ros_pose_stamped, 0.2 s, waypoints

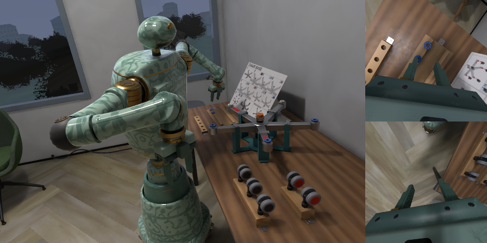R 370 -442 299, 0 0 -100, 42 91 0, 63. L 99 636 116, -27 18 -95, 56 83 0, 41. Base. Camera 684 -954 737, -44 80 -41, 90 42 -13
right_pose: {position: {x: 0.3703, y: -0.4417, z: 0.2994}, orientation: {x: -0.215, y: -0.977, z: -0.002, w: 0.001}}
right_gripper: {position: 0.0625}
left_pose: {position: {x: 0.0993, y: 0.6365, z: 0.1162}, orientation: {x: -0.291, y: -0.942, z: -0.048, w: 0.157}}
left_gripper: {position: 0.0411}
base: {forward: 0.0000, left: 0.0000, turn_left: 0.000}

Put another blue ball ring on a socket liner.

right_pose: {position: {x: 0.3703, y: -0.4417, z: 0.2996}, orientation: {x: -0.215, y: -0.977, z: -0.001, w: 0.001}}
left_pose: {position: {x: 0.0644, y: 0.6594, z: 0.0899}, orientation: {x: -0.311, y: -0.935, z: -0.057, w: 0.159}}
base: {forward: 0.0001, left: 0.0000, turn_left: 0.000}
